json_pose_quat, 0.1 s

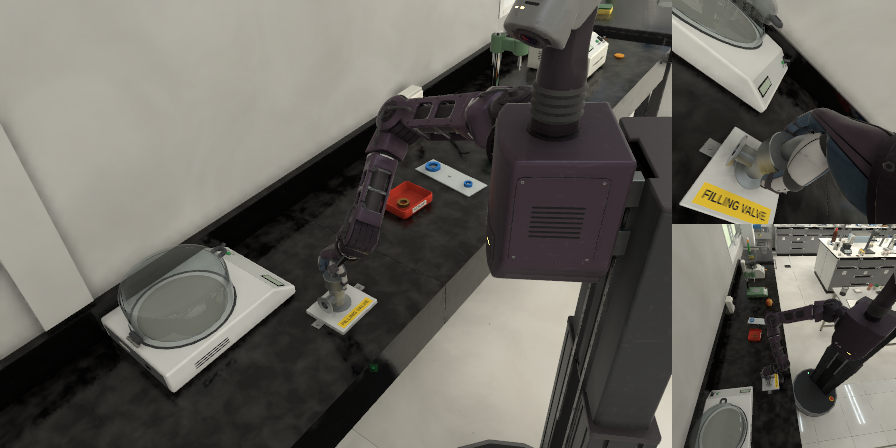R 447 -217 95, 0 0 -100, 78 -63 0, 52, tips 14 6 105, 18 72 106, 3 71 105, -11 65 103, -23 67 92. Base. Camera 181 689 970, 21 -77 -60, -98 -18 -10
{"arm": {"position": [0.447, -0.217, 0.095], "rotation": [0.002, 0.902, 0.432, 0.001], "gripper": 0.052, "thumb": [0.014, 0.006, 0.105], "index": [0.018, 0.072, 0.106], "middle": [0.003, 0.071, 0.105], "ring": [-0.011, 0.065, 0.103], "little": [-0.023, 0.067, 0.092]}, "base": [0.000, 0.000, 0.000]}

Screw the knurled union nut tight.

{"arm": {"rotation": [0.001, 0.779, 0.628, 0.002], "gripper": 0.063, "thumb": [0.013, 0.001, 0.105], "index": [0.018, 0.077, 0.106], "middle": [0.003, 0.077, 0.105], "ring": [-0.011, 0.076, 0.103], "little": [-0.023, 0.078, 0.091]}}
